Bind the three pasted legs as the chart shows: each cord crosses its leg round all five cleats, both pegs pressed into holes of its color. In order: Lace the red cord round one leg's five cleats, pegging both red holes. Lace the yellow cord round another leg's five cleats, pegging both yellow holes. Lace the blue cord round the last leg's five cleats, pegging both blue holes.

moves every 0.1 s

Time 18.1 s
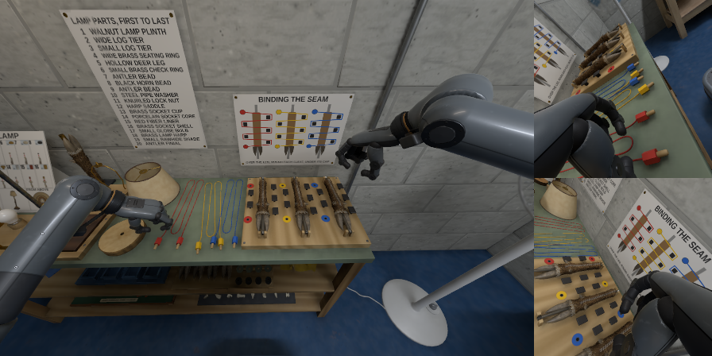C540 R557569339500600500442500581015t517522608i525563609m506544575r487540567e627533248 L414618329499600505405501468015t517478608i525436609m506456575r487460567e387592236 E500540

R468522502500482500500t500509500i500496500 Lt500491500i500504500
R467522502500482500500t500507500 Lt500493500
R467522502500482500500t500497499i500498499 Lt500503499i500502499
R468522502500482500500t501500498i500493497m500500498r500500498 Lt500500498i499507497m500500498r500500498
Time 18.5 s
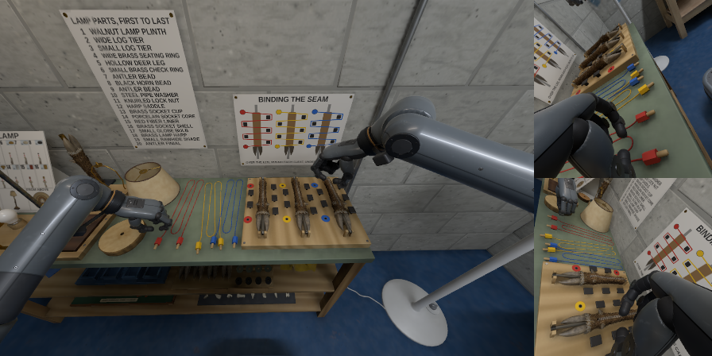C540 R544577339501600500424501565006t517530608i525561609m506544575r487540567e624545261 L414618329499600505405501468006t517470608i525439609m506456575r487460567e387592236 E500540

R468522502500482501500t500499500i500499500m500499500r500500499 Lt500501500i500501500m500501500r500501500
R472519502500484501500t500503500i500501501r500500501 Lt500497500i500499501m500500501r500500501
R479514501500488500500t500500501i500502501m500500501r500500501e491510516 Lm500500501r500500501
R488508500501493500500t501505498i500495498m500500498r500500499 Lt501495498i500504498m500500499r500499499
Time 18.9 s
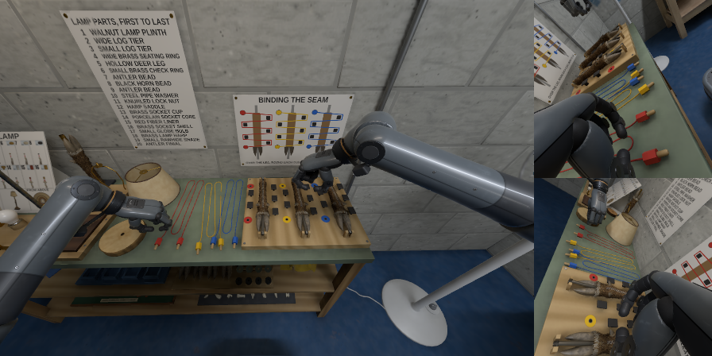C540 R532587340500600500410500544005t518530607i525560609m506543575r487540567e620554271 L414619329499600505405501468005t517470607i525440609m506456575r487460567e387593236 E500540

Rt500502500i500501500m500501500r500500499 L501500499t500498500i500499500m500500499r500500499
Rr500500501 Lm500500501r500501500
Rm500500501r500500501 Lm500500501r500500501
Li500499501
hold
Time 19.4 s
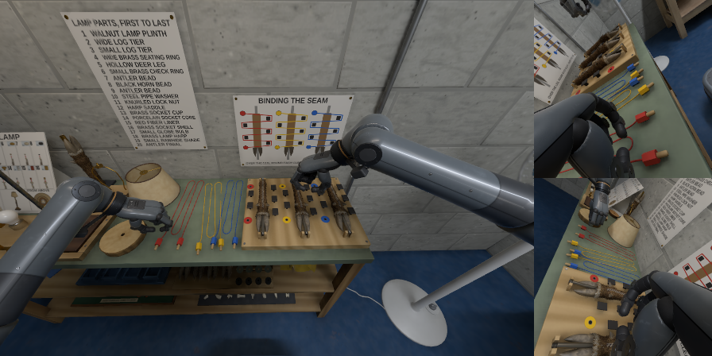C540 R532587340500600500410500544004t518532607i525561609m506544575r487540567e619554272 L414619329499600505405501468004t517468607i525439609m506456575r487460567e387593236 E500540

R500500500 L499500500
hold
hold
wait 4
L499505501500502500500
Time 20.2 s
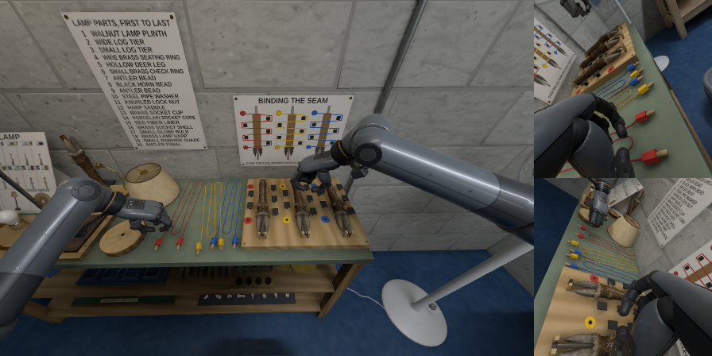C540 R532587340500600500410500544004t518532607i525561609m506544575r487540567e619554272 L414619329499600505405501468004t517468607i525439609m506456575r487459567e387593236 E500540

L497511503500504500500
L496517505500506500500
L496521506500506500500
L497519504500504500500
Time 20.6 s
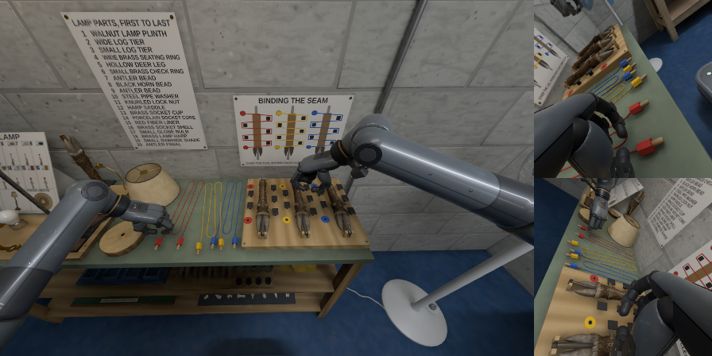C540 R531587340500600500410500544004t518532607i525561609m506544575r487540567e619554272 L413626331500600505403501475004t517468607i525439609m506456575r487459567e388593239 E500540

L499515501
L500511500
L500509499
L500506500
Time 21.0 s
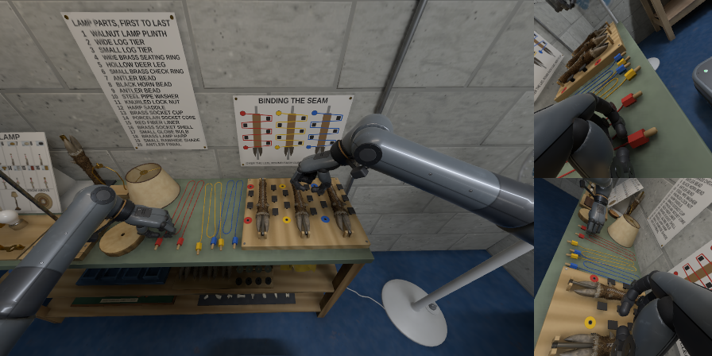C540 R532587340500600500410500544004t518532607i525561609m506544575r487540567e619554272 L412631331500600505403501476004t517468607i525439609m506456575r487459567e389595239 E500540

L500504500
hold
hold
L500502500
L500503500
hold
Lt500500501
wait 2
L499502500t500496501i500504501
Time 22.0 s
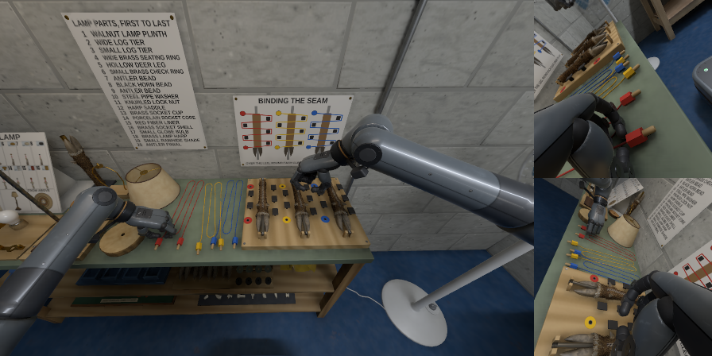C540 R531587340500600500410500544004t518532607i525561609m506544575r487540567e619554272 L412632331500600505403501476003t517468607i525440609m506456575r487459567e389595239 E500540

R500500500 L500501500
Lt500496500i500505500
Lt500497500i500505500
Lt500497500i500505500
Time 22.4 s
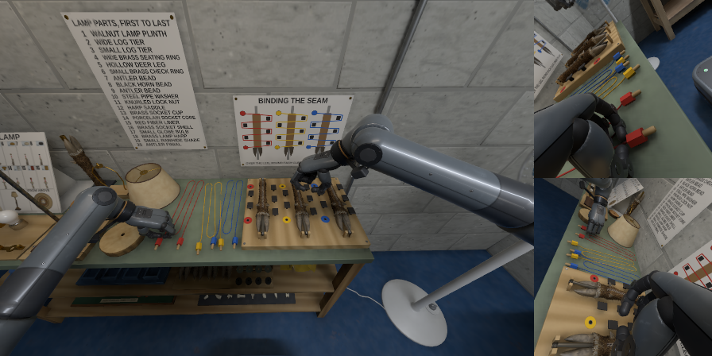C540 R532587340500600500410500544004t518532607i525561609m506544575r487540567e619554272 L412632331500600505403501476000t517464607i525445609m506456575r487459567e389595239 E500540

Lt500497500i500505500
Lt500497500i500505499
Lt500496500i500505499
Li500505499
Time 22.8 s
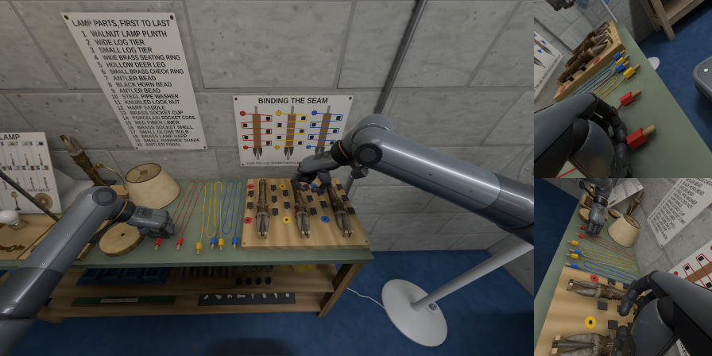C540 R532587340500600500410500544004t518532607i525561609m506544575r487540567e619554272 L412632331500600505403501476000t517462608i524449609m506456575r487459567e389595239 E500540

L499501500t500499499i500501499
L499501500t501498499i500503498m500500497r500500498
L499499500r500500497
L500494500m500500497
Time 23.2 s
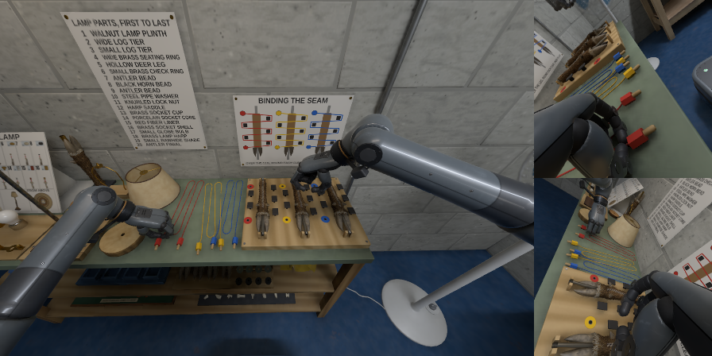C540 R532587340500600500410500544004t518532607i525561609m506544575r487540567e619554272 L412632331500600505403501476000t517462608i524449609m506456573r487459565e389595239 E500540

L500488500m500500497r500500497
R500500500 L500481500m500500497r500500497
L500475500501500500500
L500465500504497500500
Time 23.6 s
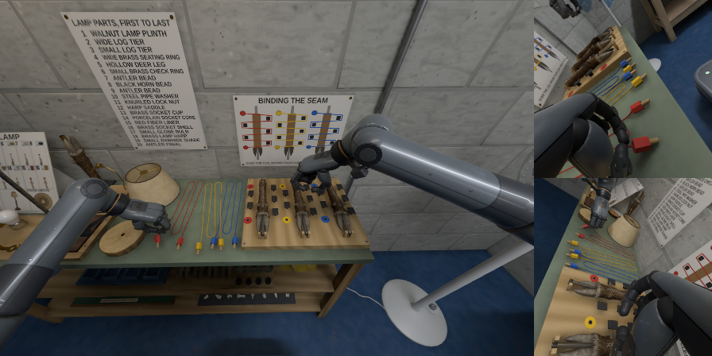C540 R532587340500600500410500544004t518532607i525561609m506544575r487540567e619554272 L412622331500600507403501476000t517462608i524449609m506456570r487459562e388593239 E500540

L500457500507494501500m500500499
L500453500508493501500
L499452501508493501500
L496452504508493501500
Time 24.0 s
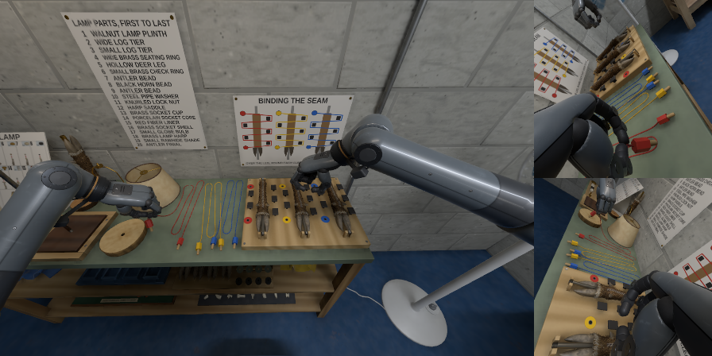C540 R532587340500600500410500544004t518532607i525561609m506544575r487540567e619554272 L412604332497599517406503467000t517462608i524449609m506456569r487459562e385590237 E500540

L494452507509493501500
L492451509509493501500
R498500500 L491451511509492501500
R490501499 L491451511509492501500
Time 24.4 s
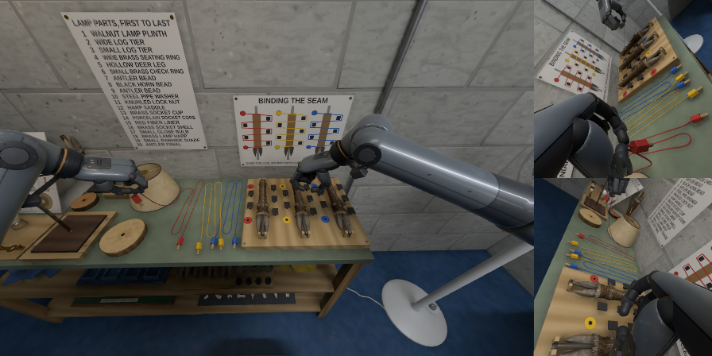C540 R531587340500600500410500544004t518532607i525561609m506544575r487540567e619554272 L408583336493595529410506457000t517462608i524449609m506456569r487459562e383585240 E500540

R480503498500499500500 L490451512509492502500
R468506496500498500500 L489452512509493502500
R459508495501497500500 L489452512509493501500
R454508495 L490452511509492501500
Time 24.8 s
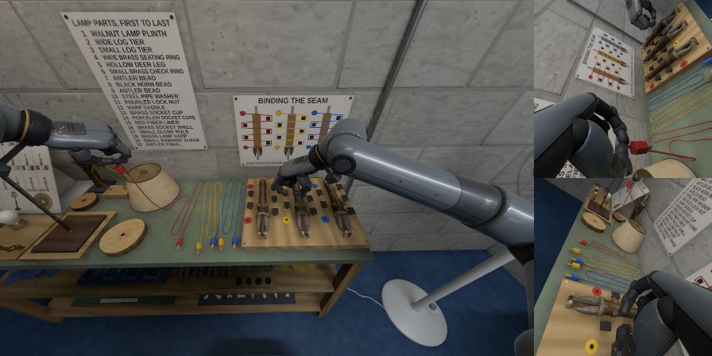C540 R516590338500600501409500541004t518532607i525561609m506544575r487540567e613558280 L403559342486590542416511447000t517462608i524449609m506456569r487459562e380578246 E500540

R453508494501498500500 L490451511510492501500
R454508494501497500500 L490451511510492502500
R455508495501497500500 L491452511509492502500
R454508495501497500500 L491452512509493501500
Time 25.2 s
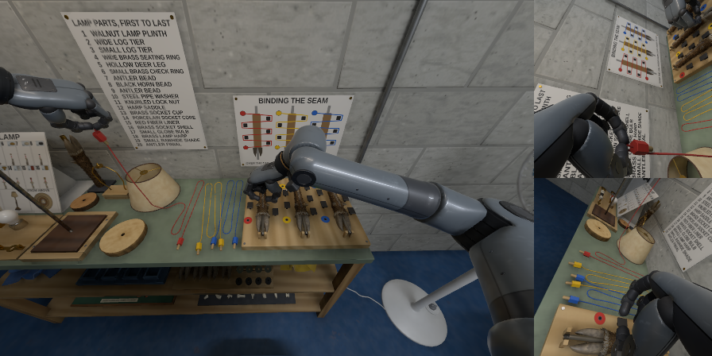C540 R496594336501600501407500537004t518532607i525561609m506544575r487540567e601563291 L399537347478583551422517439000t517462608i524449609m506456569r487459562e379567251 E500540

R454509494501498500500 L490452512510493501500
R454509494501498500500 L490452511510492502500
R455508494501497500500e465503517 L490451511510492502500
R455507494502497501500e465501515 L489451510510492501500
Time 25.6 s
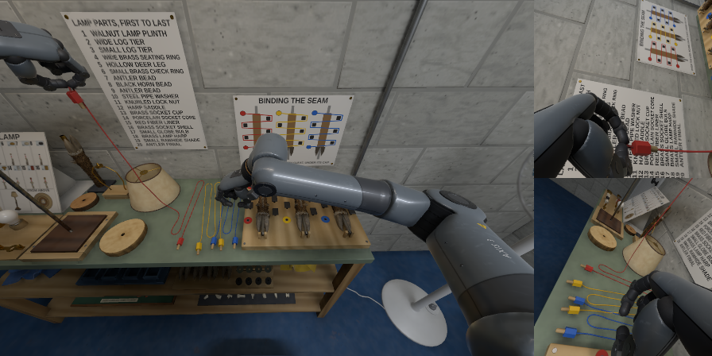C540 R476597333501600502406500533004t518532607i525561609m506544575r487540567e585565299 L394516352470575559429524434000t517462608i524449609m506456569r487459562e378555255 E500540

R454508494502498501500 L488452509510493501500
R454508495501498501500 L485453505510492502500
R454508495501497501500 L480454501511492502500
R455508495501497500500 L475457495511492502500
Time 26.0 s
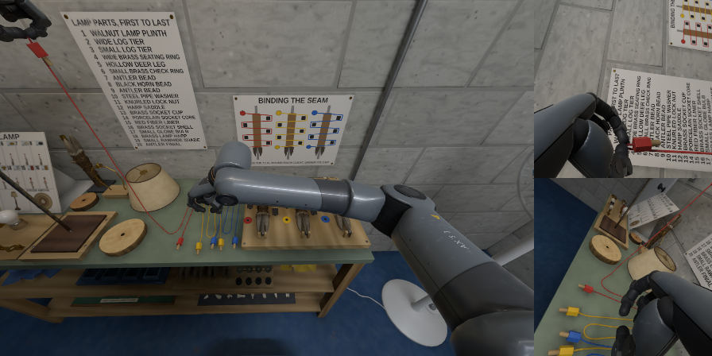C540 R456601331501600503404500530004t518532607i525561609m506544575r487540567e568566304 L386495354462565565437533430000t517462608i524449609m506456569r487459562e379544257 E500540

R455510495501498500500 L472460490510492503500
R458514496501498501500 L470461487510492503500
R463518497501497501500 L469462486510492503500
R469522498 L470463483510493503500
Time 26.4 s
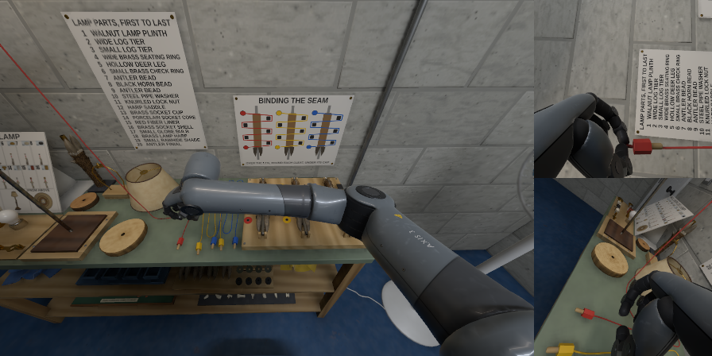C540 R438607329501600504403500526004t518532607i525561609m506544575r487540567e551567305 L372478348451554569444541428000t517462608i524449609m506456569r487459562e379538255 E500540

R475525500501499501500 L471464481510493503500
R482526501501499501500 L471465480510492502500
R489524501501499501500 L472466479509492502500
R495519501 L478473482507493502500
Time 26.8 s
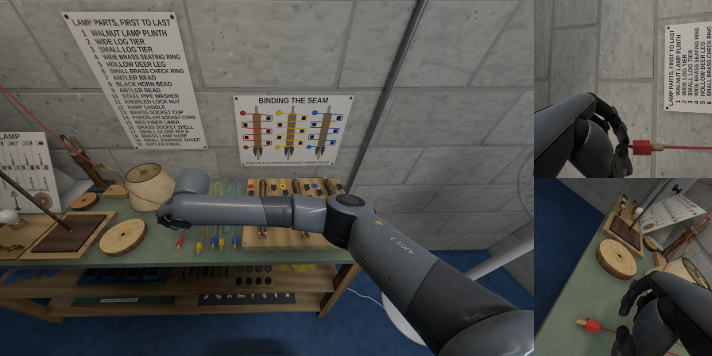C540 R431617329501600505403499525004t518532607i525561609m506544575r487540567e543571302 L361465340443544569450548428000t517462608i524449609m506456569r487459562e379533252 E500540

R498513500 L485480487505495502500
R499506501 L492490494
R500502500 L498496498501499501500
hold
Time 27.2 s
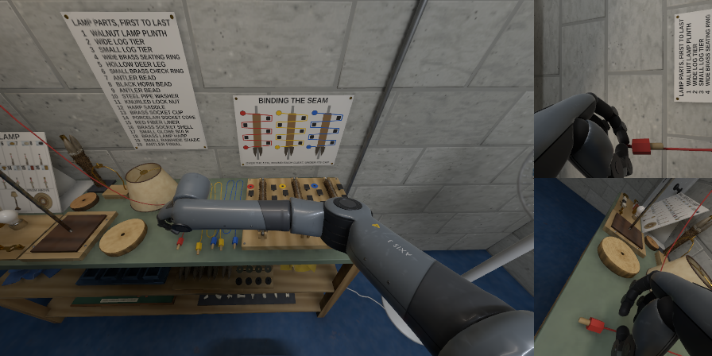C540 R430620329500600505403499525004t518532607i525561609m506544575r487540567e542573301 L356459337439540569452550428000t517462608i524449609m506456569r487459562e379531250 E500540

hold
R500499500 L500500499
hold
hold
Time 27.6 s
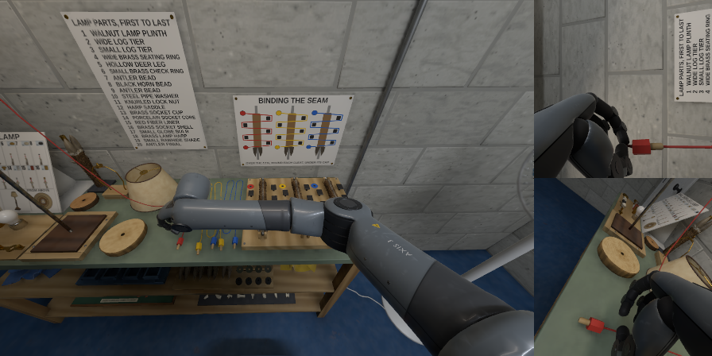C540 R430620329500600505403499525004t518532607i525561609m506544575r487540567e542573301 L356459336439540569452550428000t517462608i524449609m506456569r487459562e379531250 E500540

hold
R500499500
hold
hold
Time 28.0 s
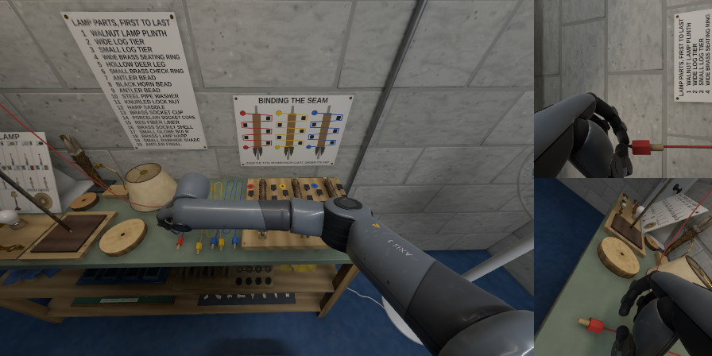C540 R430620329500600505403499525004t518532607i525561609m506544575r487540567e542572301 L356459336439540569452550428000t517462608i524449609m506456569r487459562e379531250 E500540

hold
hold
hold
hold
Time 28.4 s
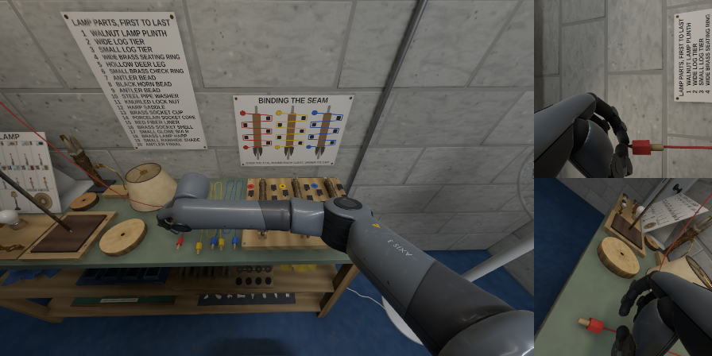C540 R430620329500600505403499525004t518532607i525561609m506544575r487540567e542572301 L356459336439540569452550428000t517462608i524449609m506456569r487459562e379531250 E500540

hold
hold
hold
hold
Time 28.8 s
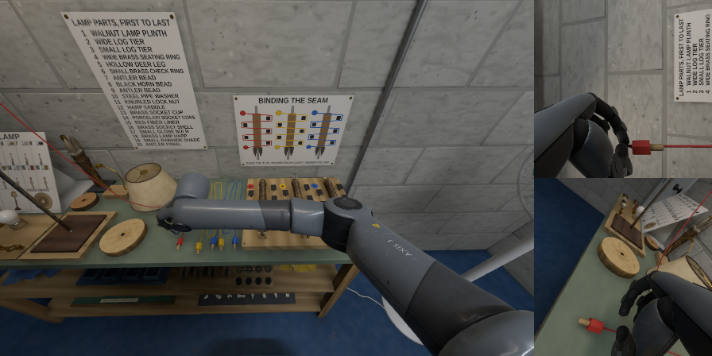C540 R430620329500600505403499525004t518532607i525561609m506544575r487540567e542572301 L356459336439540569452550428000t517462608i524449609m506456569r487459562e379531250 E500540

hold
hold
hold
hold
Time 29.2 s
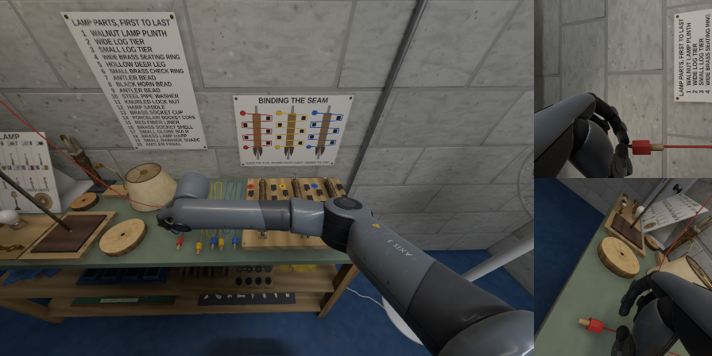C540 R430620329500600505403499525004t518532607i525561609m506544575r487540567e542572301 L356459336439540569452550428000t517462608i524449609m506456569r487459562e379531250 E500540

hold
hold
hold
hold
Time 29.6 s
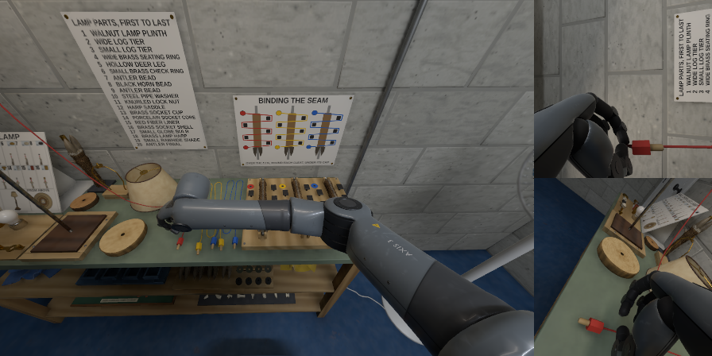C540 R430620329500600505403499525004t518532607i525561609m506544575r487540567e542572301 L356459336439540569452550428000t517462608i524449609m506456569r487459562e379531250 E500540

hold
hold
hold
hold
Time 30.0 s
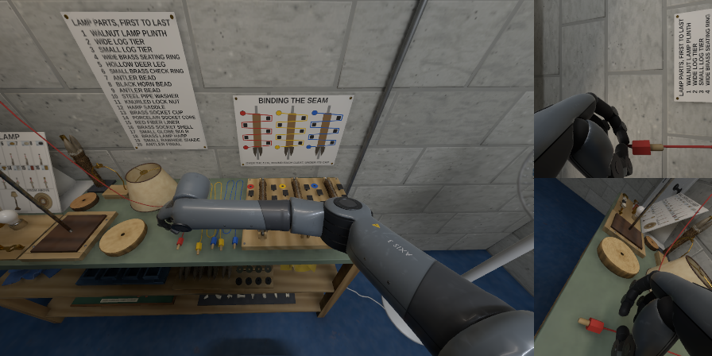C540 R430620329500600505403499525004t518532607i525561609m506544575r487540567e542572301 L356459336439540569452550428000t517462608i524449609m506456569r487459562e379531250 E500540

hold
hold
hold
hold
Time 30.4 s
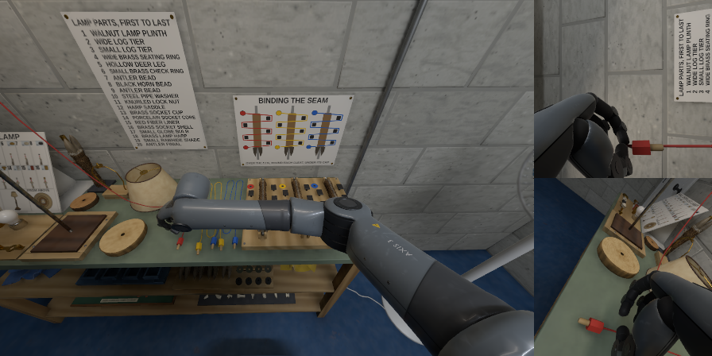C540 R430620329500600505403499525004t518532607i525561609m506544575r487540567e542572301 L356459336439540569452550428000t517462608i524449609m506456569r487459562e379531250 E500540

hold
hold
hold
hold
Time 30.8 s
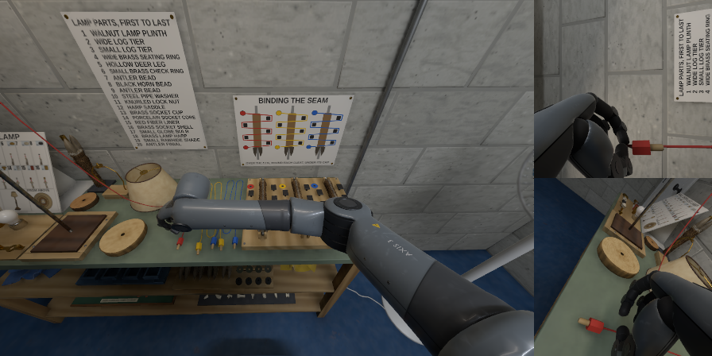C540 R430620329500600505403499525004t518532607i525561609m506544575r487540567e542572301 L356459336439540569452550428000t517462608i524449609m506456569r487459562e379531250 E500540

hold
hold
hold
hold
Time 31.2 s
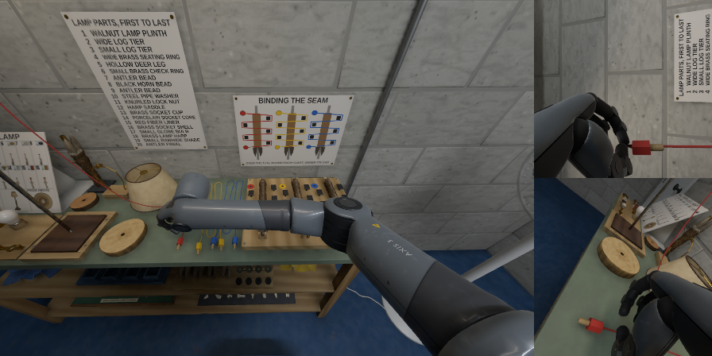C540 R430620329500600505403499525004t518532607i525561609m506544575r487540567e542572301 L356459336439540569452550428000t517462608i524449609m506456569r487459562e379531250 E500540

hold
R499506500500498500500
R499512501500496500500e497501499
R498517502500495500500e496502498
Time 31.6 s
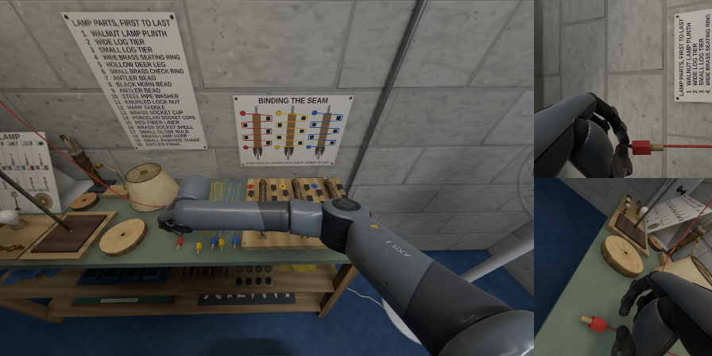C540 R430624329500600505402499521004t518532607i525561609m506544575r487540567e541573301 L356459336439540569452550428000t517462608i524449609m506456569r487459562e379531250 E500540

R498520502500495500500e495504497
R499519501
R500515501
R500511500
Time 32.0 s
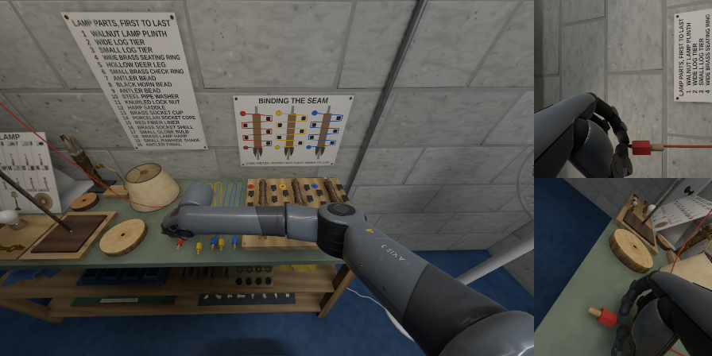C540 R429631330500600505402499518004t518532607i525561609m506544575r487540567e539575300 L356460336439540569452550428000t517462608i524449609m506456569r487459562e379531250 E500540

R500508500
R500506500
R501504500
hold
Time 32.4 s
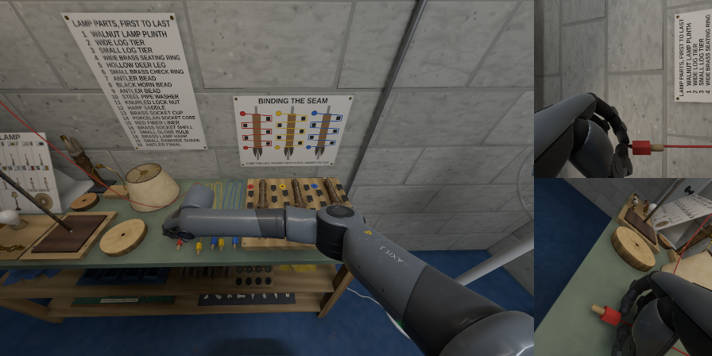C540 R429633330499600505402498518004t517532607i525561608m506544575r487540567e539576299 L356459336439540569452550428000t517462608i524449609m506456569r487459562e379531250 E500540

Rt500500501i500500501
hold
hold
hold
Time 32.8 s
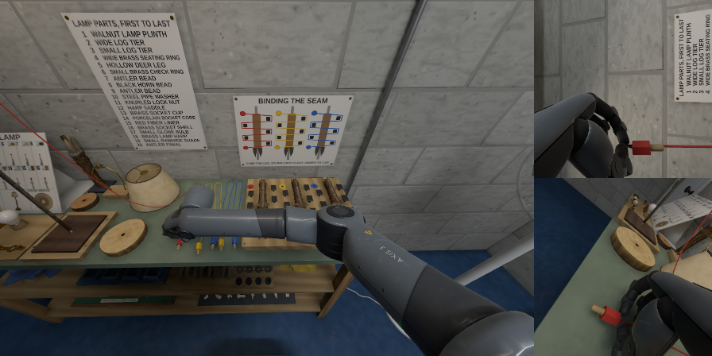C540 R429633330499600505402498518004t517532607i525561609m506544575r487540567e539576299 L356460336439540569452550428000t517462608i524449609m506456569r487459562e379531250 E500540

R501502500t500501501i500499501
R501501500t500504500i500495500
hold
R500501500t500504500i500495500
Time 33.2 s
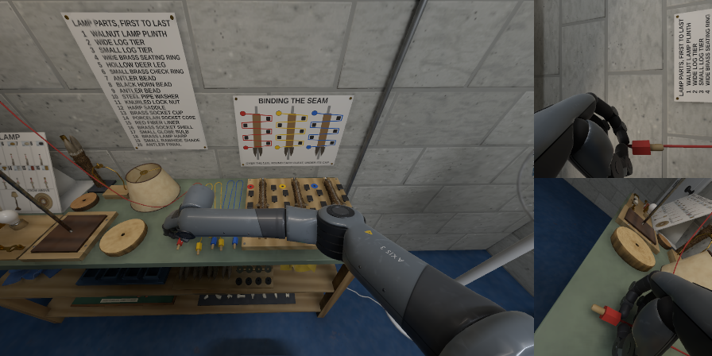C540 R429633330499600505402499518000t517535607i525556608m506544575r487540567e539576299 L356460336439540569452550428000t517462608i524449609m506456569r487459562e379531250 E500540

Rt500503500i500495500
hold
Rt500503500i500495500
R501500501t500503500i500496500 L501500501
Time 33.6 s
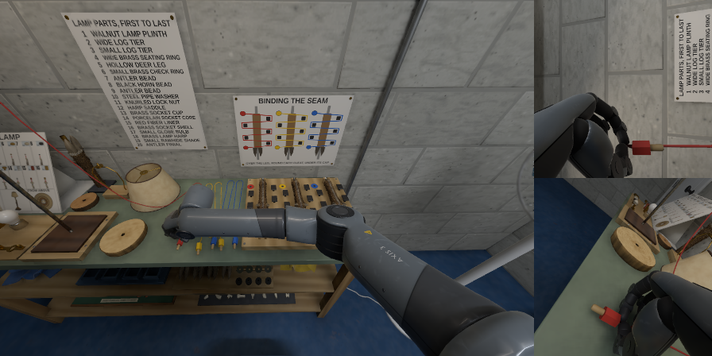C540 R429633330500600505402499518000t517537607i524552609m506544575r487540567e539576299 L356460336439540569452550428000t517462608i524449609m506456569r487459562e379531250 E500540

Rt500503500i500496499
Rt500504500i500495499
Rt500502499i500497499m500500499r500500499
R501500500t500503498i500497498m500500497r500500497
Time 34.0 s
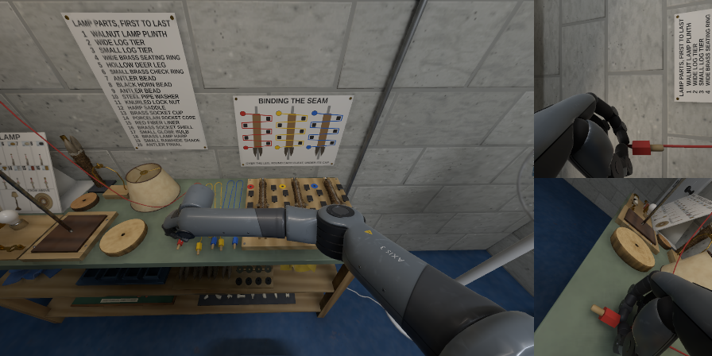C540 R429632330500600505402499518000t517538608i524551610m506544574r487540566e539576299 L356460337439540569452550428000t517462608i524449609m506456569r487459562e379531250 E500540

R501498500
R501493500i500497498m500500497r500500497
R500486500m500500497r500500498
R500480500r500501498
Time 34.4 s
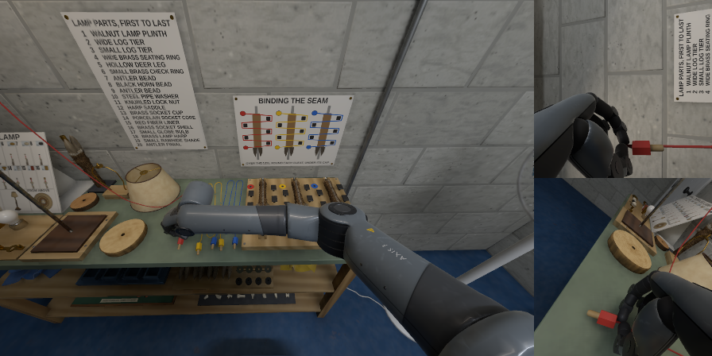C540 R430628330500600505402499518000t517538608i524551609m506544570r487540563e540575300 L356460337439540569452550428000t517462608i524449609m506456569r487459562e379531250 E500540

R501474501501501500500r500501498 L498498498501500500500
R506467507503504499500m500500499 L495495495502499500500
R512463512504507498500 L491490491503497500500
R515461514505508499500e513481509 L488485486504496501500
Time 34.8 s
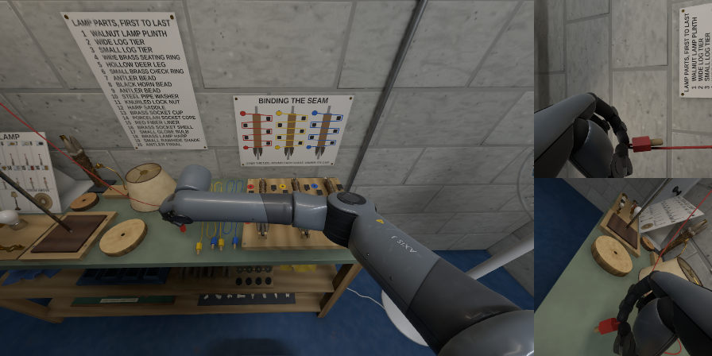C540 R433614333502599510403499525000t517538608i524551609m506544569r487541561e543570302 L353457334437537568454553429000t517462608i524449609m506456569r487459562e379531250 E500540

R518463516506508499500 L484481481505495502500
R522467520507509498500 L480478477506494502500
R526473525507509498500 L478476474506493501500
R531483531506509498500 L478477473506493501500
